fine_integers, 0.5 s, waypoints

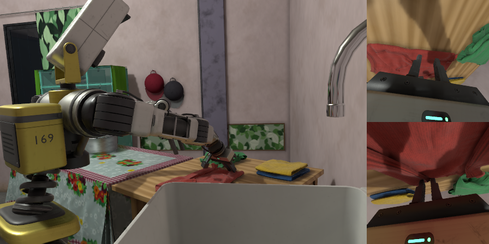R 710 -63 27, 65 -2 -76, 3 100 0, 15. L 554 102 121, 25 -15 -96, 97 0 25, 31. Base. Camera -324 -832 400, 69 71 -12, 71 -70 -5
71015,-6328,2708,409,24302,-192,1511,55442,10213,12143,20450,19997,1074,3121,0,0,0

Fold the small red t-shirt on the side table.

70937,-4654,2706,407,24046,-178,1511,55442,10211,12143,20448,19996,1071,3121,-1,-1,-1
